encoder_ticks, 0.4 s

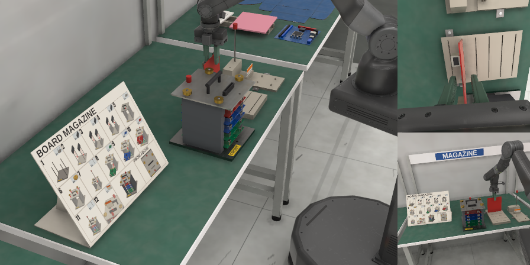R joints -32 53 68 1 62 -74, 585 262 962, -6 -2 -100, -96 -28 6, 26. Torso joints 537. Base. Camera -606 1737 1906, 54 -63 -55, -76 -65 0
1678,2650,2825,2060,2754,1201,26,537,0,0,2048

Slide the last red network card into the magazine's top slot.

1678,2651,2824,2060,2753,1201,0,537,0,0,2048
